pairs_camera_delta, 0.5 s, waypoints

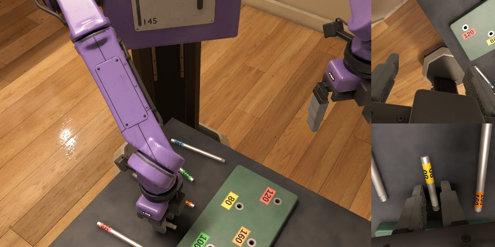R -46 197 838, 1 65 76, 44 -69 58, 24. L 276 -10 725, 1 65 76, -98 14 -11, 94. Camera 778, -1 -65 -76

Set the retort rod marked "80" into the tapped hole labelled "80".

R: position x=+0 y=+2 z=+2 rotation rx=-0.2 ry=+0.0 rz=+0.0 grip=-24 | L: position x=+0 y=+0 z=+0
